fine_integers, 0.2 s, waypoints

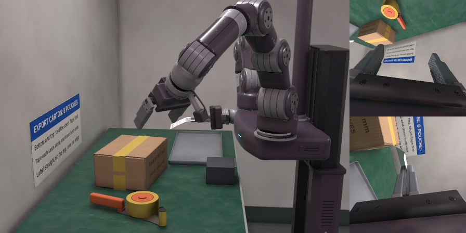R 285 -348 206, 100 -3 -8, 8 0 100, 0. L 418 429 395, 41 -56 -72, 80 60 -1, 94. Base. Camera 382 1504 658, -1 -97 -23, -100 1 0
28548,-34800,20580,12860,12459,11409,26,41827,42923,39547,10806,21732,-4480,9400,0,0,0

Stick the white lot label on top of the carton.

30821,-33984,20779,11901,13314,12476,0,42908,37259,38214,12029,21624,-4840,9400,-6,16,1
